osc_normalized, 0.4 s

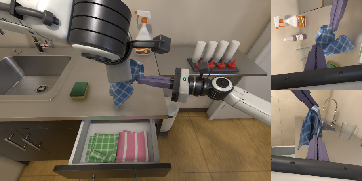R 511 -21 1058, 29 95 -11, 96 -29 0, 2. L 501 41 1148, 76 0 -64, -64 -14 -76, 2. Base. Head 0 46. Camera 151 0 1370, 70 0 -72, 0 -100 0

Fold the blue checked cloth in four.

[0.000, 0.000, 0.000, 0.000, 0.000, 0.000, 1.00, 0.000, 0.000, 0.000, 0.000, 0.000, 0.000, 0.79, 0.000, 0.000, 0.000, 0.000, 0.000]
